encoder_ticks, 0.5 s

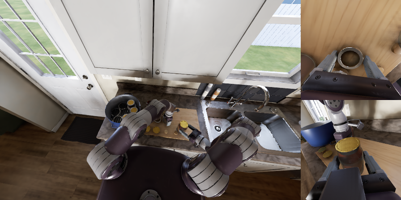R joints 48 74 24 100 -88 -75 -19, 384 -225 115, 68 69 -26, 71 -71 -1, 75. L joints -34 76 19 48 -1 37 141, 480 -93 29, 0 1 -100, -96 -29 -1, 81. Torso joints 943. Base. Camera 20 6 903, 62 8 -78, 12 -99 0
2591,2895,2317,3189,1047,1196,1834,75,1660,2910,2266,2589,2040,2474,3657,81,943,0,0,2048

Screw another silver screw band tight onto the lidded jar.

2593,2896,2317,3189,1044,1192,1834,50,1662,2910,2269,2590,2047,2464,3650,77,943,0,0,2048
